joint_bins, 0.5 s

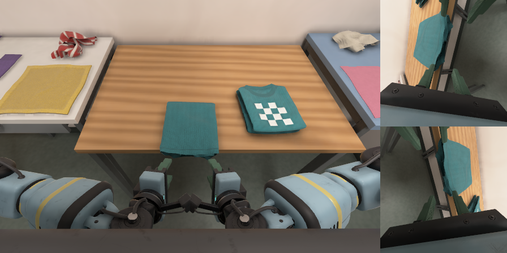R joints 83 29 -109 136 -10 -97 14, 382 -61 28, 81 18 -56, 57 -1 82, 42. L joints 79 31 -105 136 -11 -96 9, 383 62 29, 80 -19 -57, -58 1 -82, 42. Torso joints 415. Base. Head 0 54. Camera 183 0 512, 59 0 -81, 0 -100 0

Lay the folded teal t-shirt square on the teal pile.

107 117 105 99 48 111 129 126 116 118 94 100 45 116 141 126 128 128 128 128 128 128
